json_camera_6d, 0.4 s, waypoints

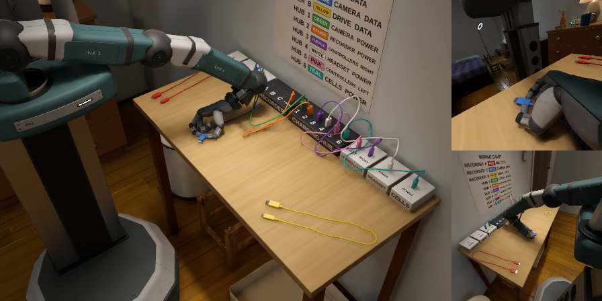R -70 -34 1358, -24 96 -10, -94 -21 29, 5, tips 18 32 106, 18 60 107, 6 45 62. Base. Camera 897, -5 -73 -68
{"arm": {"position": [-0.070, -0.034, 1.358], "rotation": [-0.256, -0.162, -0.953, -0.936, -0.207, 0.286], "gripper": 0.005, "thumb": [0.018, 0.032, 0.106], "index": [0.018, 0.060, 0.107], "middle": [0.006, 0.045, 0.062]}, "base": [0.000, 0.000, 0.000]}

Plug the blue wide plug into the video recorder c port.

{"arm": {"position": [-0.072, -0.039, 1.355], "rotation": [-0.289, -0.180, -0.940, -0.928, -0.187, 0.321], "gripper": 0.000, "thumb": [0.019, 0.040, 0.102], "index": [0.020, 0.051, 0.103], "middle": [0.006, 0.045, 0.063]}, "base": [0.000, 0.000, 0.000]}
